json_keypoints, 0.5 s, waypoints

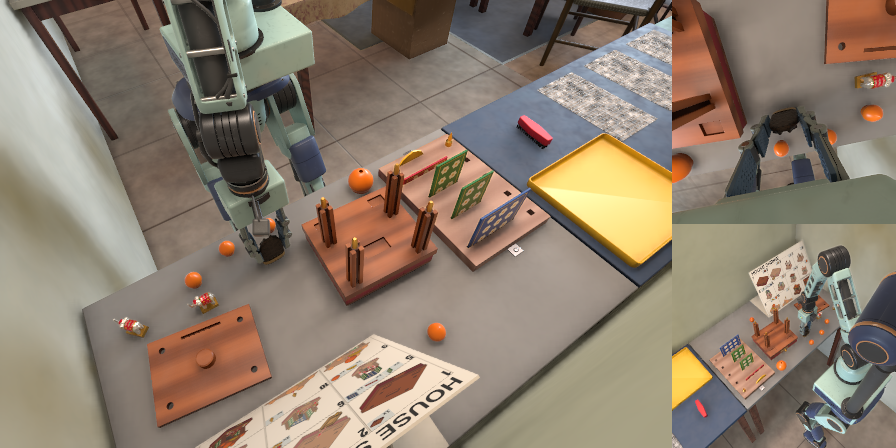R 402 -129 28, 0 0 -100, 2 -100 0, 46. Base. Camera 804 -210 629, -50 29 -81, 54 84 -4
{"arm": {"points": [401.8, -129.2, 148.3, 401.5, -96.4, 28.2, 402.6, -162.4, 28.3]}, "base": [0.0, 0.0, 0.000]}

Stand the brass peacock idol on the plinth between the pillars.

{"arm": {"points": [401.2, -128.6, 159.3, 400.8, -100.6, 39.3, 401.9, -156.7, 39.3]}}
